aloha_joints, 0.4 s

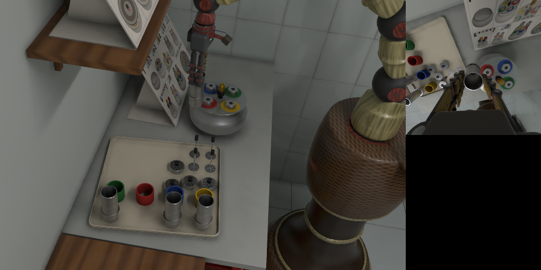R joints 16 18 21 80 1 60 13, 636 -167 277, 0 1 -100, -48 -88 -1, 46. Torso joints 251. Camera 883 1023 1168, -17 -70 -69, -98 15 9
[0.275, 0.308, 0.371, 1.400, 0.012, 1.055, 0.224, 0.35, 0.251]

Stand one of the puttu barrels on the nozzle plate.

[0.426, 0.253, 0.377, 1.447, 0.005, 1.062, 0.077, 0.28, 0.251]
